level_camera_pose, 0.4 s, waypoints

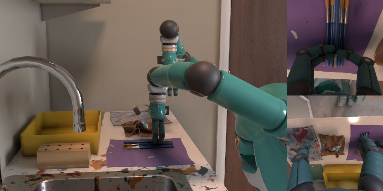R 100 236 1387, 1 100 0, 11 0 -99, 126, tips 0 -75 146, 12 74 147, -12 74 147. L 42 396 1203, -3 100 0, -11 0 99, 3, tips 0 11 129, 12 -9 130, -12 -8 130. Base. Camera 412, 0 18 98, 100 1 0
R525559597501600500511500401126t500500500i500500500m500500500 L510599551497600500489500599003t500500500i500500500m500500500 B500500500

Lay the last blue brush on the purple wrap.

R525559597500600500511500401126 L510599551496600500489500599013t500506500i500494500m500493500
